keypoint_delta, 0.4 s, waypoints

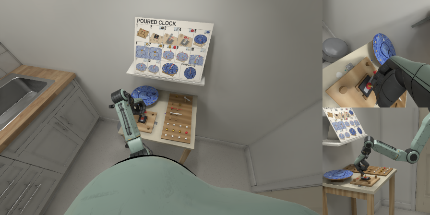R -151 739 503, 30 91 -27, 14 24 96, 0, tips 28 54 97, 28 62 149, 7 49 126, -14 48 123. Base. Head -17 53. Camera 822, 0 80 61, 100 0 0

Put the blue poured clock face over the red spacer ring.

R468521509563469505547477501t501500500i500497499m500502505r499502505 B500500500 E500500
